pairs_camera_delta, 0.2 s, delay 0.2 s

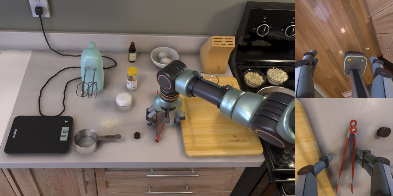R 56 84 1043, -7 62 78, -100 -7 -3, 53, tips 0 -36 146, 12 34 146, -12 34 147. L -357 465 519, -6 68 73, 47 -63 62, 126, tips 0 75 145, 12 -74 147, -12 -74 147. Camera 832, 6 -68 -73

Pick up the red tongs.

R: position x=-9 y=-22 z=+20 rotation rx=-0.3 ry=+5.2 rz=+4.3 grip=+1 thumb thumb_x=+0 thumb_y=+0 thumb_z=+0 index index_x=+0 index_y=+2 index_z=+1 middle middle_x=+0 middle_y=+0 middle_z=+0 | L: position x=-1 y=+0 z=+1
